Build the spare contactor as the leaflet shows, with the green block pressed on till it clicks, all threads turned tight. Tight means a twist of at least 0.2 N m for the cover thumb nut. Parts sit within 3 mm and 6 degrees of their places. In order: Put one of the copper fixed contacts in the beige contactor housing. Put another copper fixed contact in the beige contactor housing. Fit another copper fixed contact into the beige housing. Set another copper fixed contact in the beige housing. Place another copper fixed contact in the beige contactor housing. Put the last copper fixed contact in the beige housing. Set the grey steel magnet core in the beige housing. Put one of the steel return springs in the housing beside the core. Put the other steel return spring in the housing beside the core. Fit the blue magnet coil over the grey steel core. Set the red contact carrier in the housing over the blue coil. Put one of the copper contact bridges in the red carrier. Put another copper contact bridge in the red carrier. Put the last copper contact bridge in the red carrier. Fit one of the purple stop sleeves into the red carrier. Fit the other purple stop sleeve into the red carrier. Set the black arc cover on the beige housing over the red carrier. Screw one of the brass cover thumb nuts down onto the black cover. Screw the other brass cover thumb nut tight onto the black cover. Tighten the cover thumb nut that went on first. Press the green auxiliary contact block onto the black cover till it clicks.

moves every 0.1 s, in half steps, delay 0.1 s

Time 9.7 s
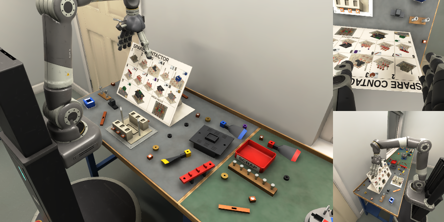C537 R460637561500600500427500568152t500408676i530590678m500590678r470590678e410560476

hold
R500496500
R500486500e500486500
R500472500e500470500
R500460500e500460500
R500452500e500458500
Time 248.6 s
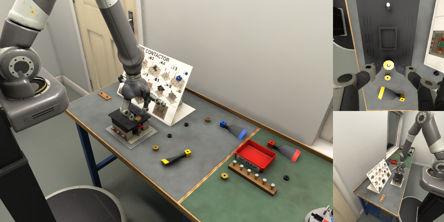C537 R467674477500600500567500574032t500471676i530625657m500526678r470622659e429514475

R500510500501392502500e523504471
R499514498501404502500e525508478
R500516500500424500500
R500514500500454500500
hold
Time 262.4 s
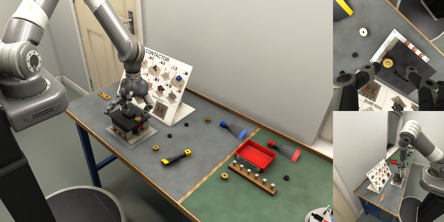C537 R466672477499600500401500516035t500470676i530624657m500528678r470623658e405537518

R485462529500482500500r500502498
R468458561500462500500t500495500
R453466590500444500500
R447478607500436500500
R447488613500436500500
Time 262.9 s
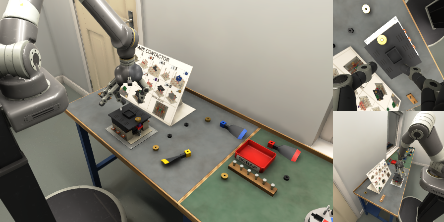C537 R459663493500600500402500482050t500462676i530624657m500536678r470625657e391529515

R449496614500436500500
R447500613500436500500
R442494610500432500500
R436484605502426501500
R436484605502428501500
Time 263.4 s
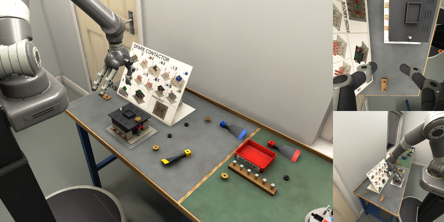C537 R443661524500600499433500426050t500462676i530624657m500536678r470625657e372525512

R439488607500434500500
R440496611500438500500
R441502613502442501500
R444504610502446501500
R446506611501448502500
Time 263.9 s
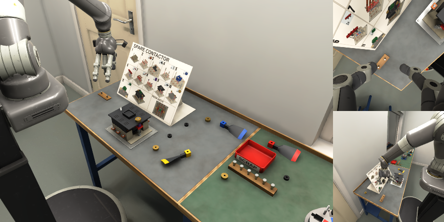C537 R424659557501600500494500400050t500462676i530624657m500536678r470625657e363527512

R447510615500448500500
R450512616502446499500
R456516615502442501500
R463520617502440501500
R475526615502436501500
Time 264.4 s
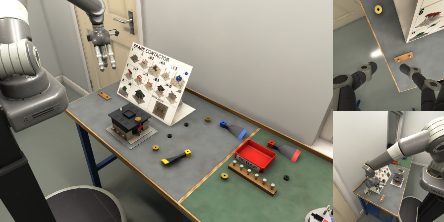C537 R412663586501600499542499409051t500462676i530624657m500536678r470625657e363536519

R488532610502430501500
R514540592502428501500
R543548569502426501500
R576556539502430501500
R599560511502436501500
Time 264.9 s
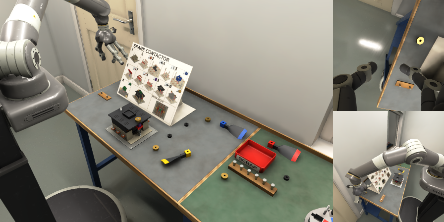C537 R414674611501600499590499456051t500462676i530624657m500536678r470625657e376556532

R609560488502444501500
R605556474502454501500
R587548471502468501500
R568542474502478499500
R541536484502488499500
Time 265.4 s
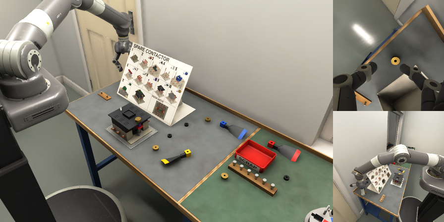C537 R440689608500600499600500499051t500462676i530624657m500536678r470625657e398568534

R520530490502494499500
R507516496
hold
hold
R498512501t500504500m500496500
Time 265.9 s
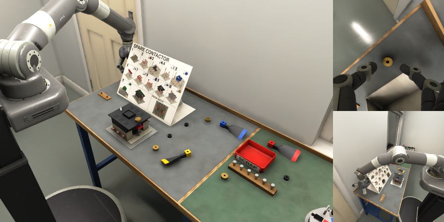C537 R444694606500600500600500504051t500462676i530624657m500536678r470625657e402571534

R499524502500502500500m500495500
R499528502t500504500m500495500
R500524500t500504500m500495500
R500516500t500504500m500495500
R500510500t500504500m500495500
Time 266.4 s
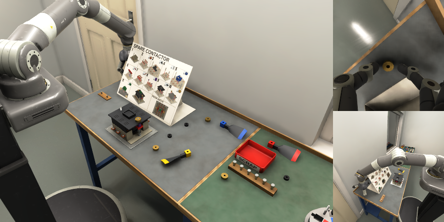C537 R444700606500600500600500503038t500468676i530624657m500529678r470625657e403576535

R500504500t500504500m500495500
Rt500504500m500495500
Rt500504500m500495500
Rt500504500m500495500
R500500500t500504500m500495500
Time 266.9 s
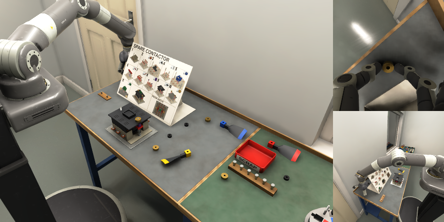C537 R444701606500600500600500503026t500473675i530624657m500522678r470625657e403576535

Rt500504500m500495500
Rt500499500m500499500
Rt500503499i500498502m500493497r500497502
R500496500500498500500t500508497i500493506m500486494r500493506
R494480502500494500500t500511496m500483493r500493506
R488460501500484500500t500511496i500492506m500485494r500492506
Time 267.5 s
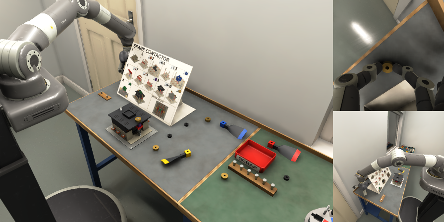C537 R443699607500600500600500505020t500475675i530619662m500518677r470619661e402575535

R475452501500460500500t500511496i500492506r500492506e482458495
R462450498500436500500i500492506r500492506
R458452485498424501500t500511497i500492505r500492505
R463452471498420501500i500492505r500492505
R472454454500420500500i500492505r500492505
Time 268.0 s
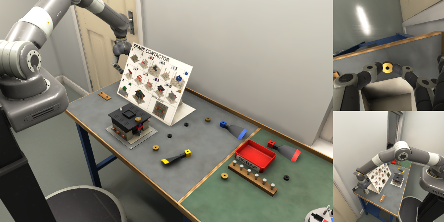C537 R435687604500600500584500554020t500475675i530608669m500518677r470608669e399563532

R477454442500422500500i500492505r500492505
R484454430498422501500i500493504r500492504
R487454418498420501500
R493454409498420501500r500496502
R497454403498420501500r500497501
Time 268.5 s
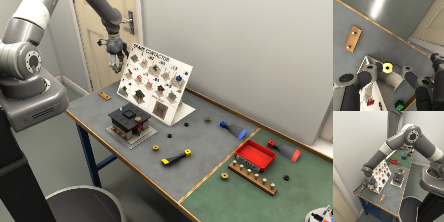C537 R430674586500600501522499597020t500475675i530599675m500518677r470598675e402539520

R504456397496420501500
R509460393496420501500
R517468393498420501500
R526476395498420501500
R534486401498420501500
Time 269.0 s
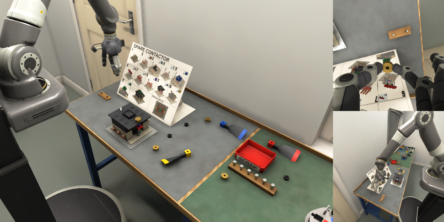C537 R432664557500600501447499585020t500475675i530599675m500518677r470595676e410519499

R540492407498420501500
R534496413496420501500
R525496418498420499500
R516498418498420499500
R513502415498420501500
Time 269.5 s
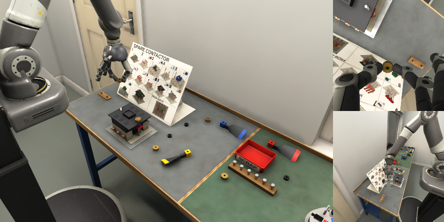C537 R440662533500600500403500522020t500475675i530599675m500518677r470595676e419512481

R513506415498420501500
R510510412498420501500
R508516412500420500500
R507520417500424500500
R507522429498436501500
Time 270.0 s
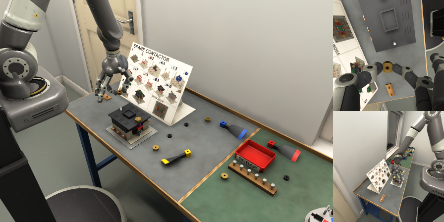C537 R443665508500600500415500448020t500475675i530599675m500518677r470595676e425509466

R506524446498452501500e517504487
R502528470500474500500
R501528489500492500500
R501518498
hold
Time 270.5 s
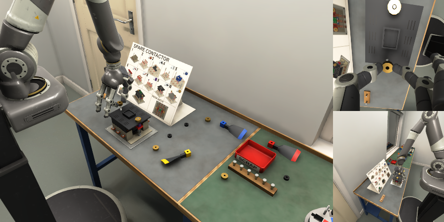C537 R444672499500600500435500424020t500475675i530599675m500518677r470595676e431511463

hold
hold
R501502502499500498500
R501504502
R498506501
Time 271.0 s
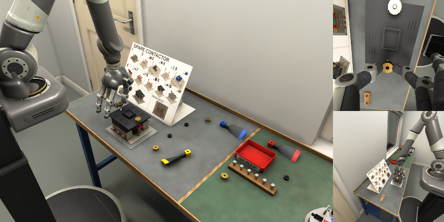C537 R444672499501600500435500424020t500475675i530599675m500518677r470595676e431511465

R500508500
R500512500
R500512500
hold
hold
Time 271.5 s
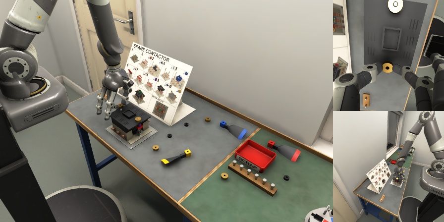C537 R444675499501600500435500424020t500475675i530599675m500518677r470595676e432513468

hold
R498508501
R498514501
R500510500t500511496i500499500m500486495
hold
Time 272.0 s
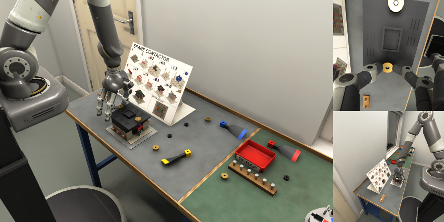C537 R444677499501600500435500424020t500475675i530598675m500518677r470595676e432514470

hold
Ri500497501
R498502499500504500500
R498502499502532499500
R498502501502564499500
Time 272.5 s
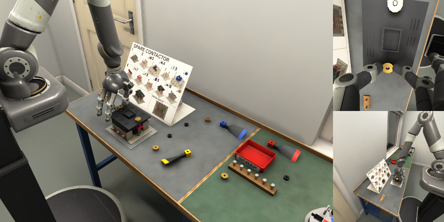C537 R444677499501600500427501432019t500476675i530595676m500518677r470595676e432514470

R498502501500586500500
R498502501500598500500
R498502499502602499500m500487496
R499502498502602501500
R499502498501602502500
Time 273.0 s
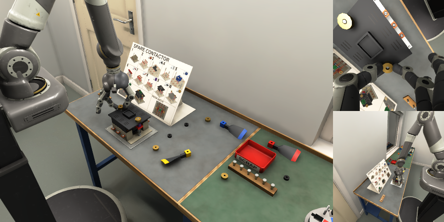C537 R444677499502600501400502505020t500476675i530595676m500518677r470595676e428513475

R499502498500602500500
R499502498500602500500
R499502496502600499500
R499502496502600501500e481502522
R497502497501602502500
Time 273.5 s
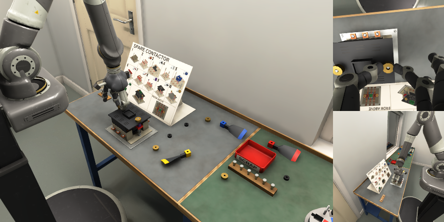C537 R445677499502600501456500590020t500477675i530595676m500520678r470595676e422513481

R497502497500602500500
R497502497500602500500t500508497m500485494
R497502497501602502500
R497502497501602502500
R497502497500602500500
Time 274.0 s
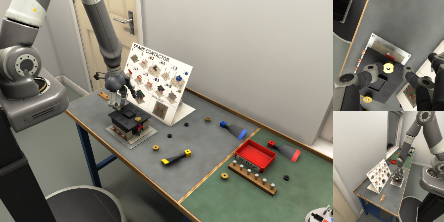C537 R445677499501600500540499591020t500477675i530595676m500520678r470595676e418513486

R497502497502602499500
R497500497502602499500
R497500497501602502500
R495502497501602502500
R495502497500594500500
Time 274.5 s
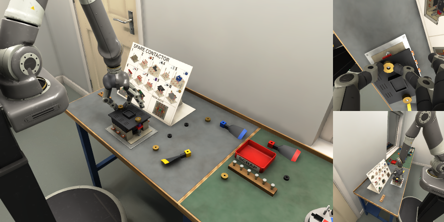C537 R445677499501600500598499518020t500477674i530595676m500520678r470595676e412514492

R497500497500558500500
R495500497500520500500
hold
hold
R495500497501500502500t500504499m500492498
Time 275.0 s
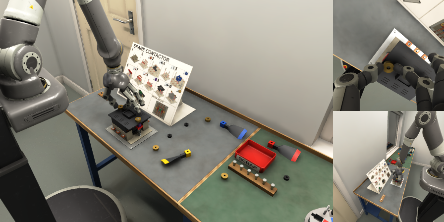C537 R445677499502600500599498483020t500478674i530595676m500520678r470595676e408516496

R497498497501498502500t500499500m500499500
R497494497500490500500t500498500m500501500
R497488497500474500500t500497500m500502500
R498484499501438502500t500497500m500502499
R500484500501406502500t500499500
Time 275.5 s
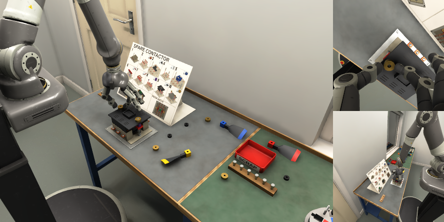C537 R444675499502600501600498499025t500475675i530595676m500524679r470595676e408514494

R502490501498394501500t500499500i500505497m500503500r500505498
R501496502498392501500t500498500i500516491r500517491
R501500502500392500500t500498501i500520488r500520489
R502500499500392500500t500498501i500519488r500519488
R501500498500392500500i500512492r500514490
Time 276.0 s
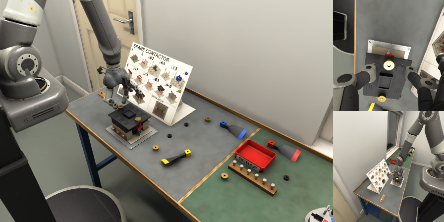C537 R444673499500600501543499590030t500472675i530614665m500526678r470615665e415511483

R500500500500392500500i500509494r500509493
R500500500498392501500t500499500i500506495e518500484
R502500501498392501500i500504496r500503497
R501500502500392500500
R500500500500392500500
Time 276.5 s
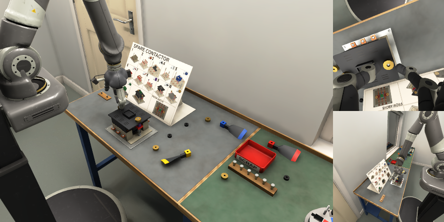C537 R445673499500600500451500587032t500471676i530623658m500526678r470624658e420511479

R499500498500392500500
R500500500500392500500e516502483
R500500500500394500500
R500502500500392500500
R502506499500392500500
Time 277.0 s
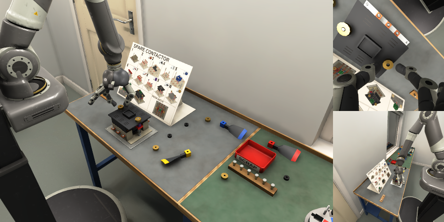C537 R445673499500600500400500501032t500471676i530624657m500526678r470624657e425511473

R502510501500396500500
R501514502500412500500
R498516501500432500500
R500510500500464500500
R500504500500490500500
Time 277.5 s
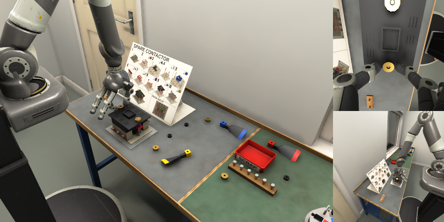C537 R445677499500600500432500427032t500471676i530624657m500526678r470624657e433514469

hold
hold
R501498498t500504500m500496500
R503500497500504500500m500495500
Rt500504500m500495500
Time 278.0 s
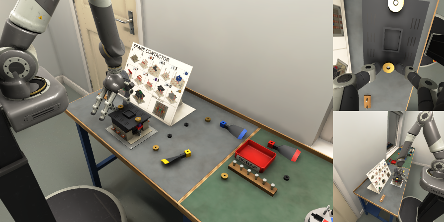C537 R445677499500600500433500426029t500473676i530624657m500525678r470624657e433514469

R500500500500508500500t500504500m500495500
R501498502500534500500t500504501m500499500
R500500500500560500500t500501500m500498499
R500500500500580500500t500503499i500498502m500491497r500498502
R500500500500594500500t500507497i500496504m500485495r500493506
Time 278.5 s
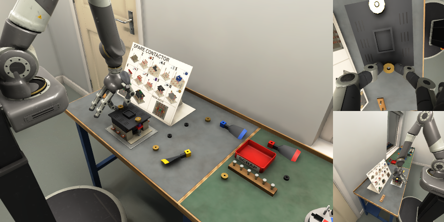C537 R445677499500600500408500461022t500476676i530624657m500522678r470624657e431514472

R500500500499598498500t500509496i500492506m500483493r500493506
R502500501499600498500i500492506m500484494r500492506e475496528
R502498501500600500500t500510497i500492506m500483494r500492506
R502498501502598499500i500492505r500492506
R502498499500598500500i500492505r500492505
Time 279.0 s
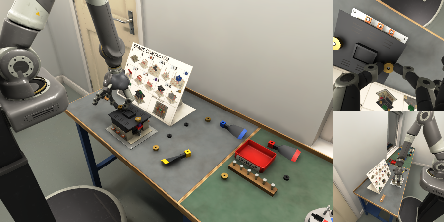C537 R445677499500600500411500545020t500477675i530614665m500521678r470614666e427513477

R502498501500598500500t500509497i500492505r500492505
R502498501500598500500i500493504r500492505e477500523
R502498499500598500500i500493504r500492505
R504498501500598500500i500494504r500493504
R504498499499598498500
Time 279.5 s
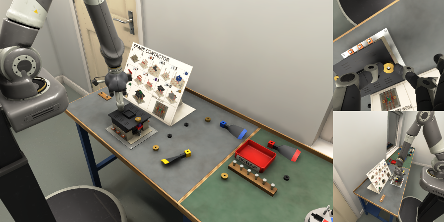C537 R445677499500600500485500599020t500478676i530603672m500521678r470602674e422513482

R504498499499600498500i500494503
R504498499500600500500i500494503r500498500
R504498499500598500500
R504498499500598500500r500498501
R501498498500598500500r500498501
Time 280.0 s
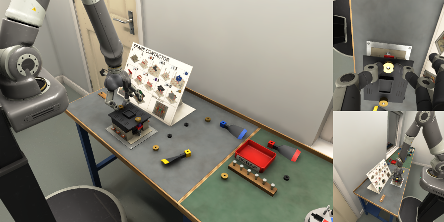C537 R445677499500600500572500569020t500477676i530596676m500520678r470597675e416514488

R501500498500598500500e471506531
R501500498500598500500
R501498498500592500500
R501498498500556500500
R501498498499518498500
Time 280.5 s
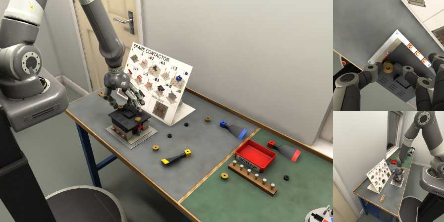C537 R445677499500600500599500485020t500476676i530595676m500519678r470595676e408516497

hold
hold
Rt500508497m500488496
R501496498500496500500t500503499m500496499
R499490498500488500500t500499500m500501500
R499486498500472500500t500498500m500502500
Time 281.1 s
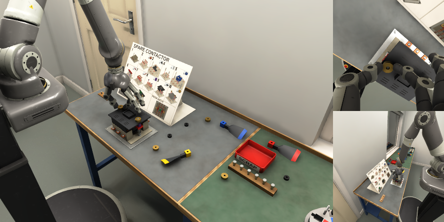C537 R445677499501600500599499485021t500475676i530595676m500520678r470595676e408516497

R499486498498436501500t500497500m500503500
R499488498498404501500t500496500i500505497m500506500r500505497
R500492500500394500500i500516491r500516491
R498498501501392502500i500520488r500517491
R500500500500392500500i500519488r500516490
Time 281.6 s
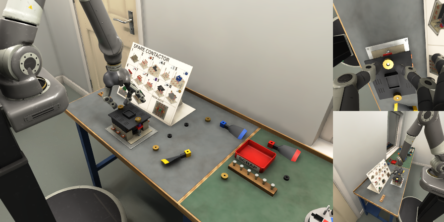C537 R445674499501600500582499557031t500472676i530605671m500525678r470605671e411512489

R500500500500392500500i500514490r500514490
R500500500498392501500i500509493r500511491e517498481
R500500500498392501500i500506495r500508493
R498500501500392500500
R499498498500392500500
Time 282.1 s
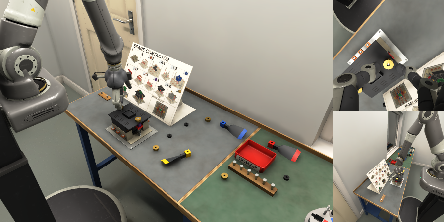C537 R445674499500600500490500600032t500471676i530623658m500526678r470623658e417511483

R499498498500392500500
R500500500500394500500
R500502500500394500500e520502484
R500500500500392500500
R500500500498392501500
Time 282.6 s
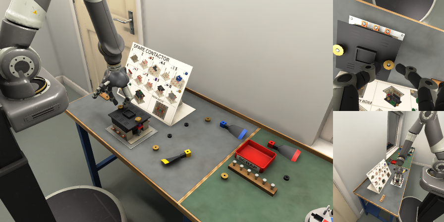C537 R445674499501600500405500531032t500471676i530624657m500526678r470624657e424511475

R500502500498392501500
R501506502500392500500
R500510500500396500500
R500514500500412500500
R500516500500434500500
